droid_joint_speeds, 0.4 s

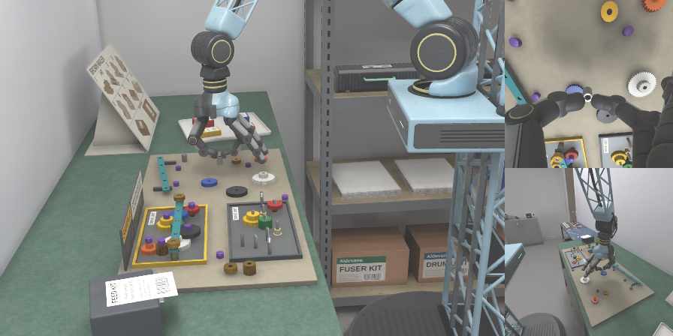R joints 27 39 39 119 -40 37 -140, 615 37 80, -1 0 -100, -100 2 1, 7, tips 0 -18 158, 30 111 167, 0 13 161, -30 111 168. Torso joints 522. Base. Camera 407 1512 639, 8 -92 -37, -100 -7 -3

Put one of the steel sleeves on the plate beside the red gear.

[-0.26, -0.16, 0.22, 0.29, -0.07, -0.05, 0.00, 1.00, 0.000, 0.000, 0.000, 0.000, 0.000, 0.000, 0.000, 0.000, 0.000, 0.000, 0.000, 0.000, 0.000, 0.000, 0.000, 0.000]
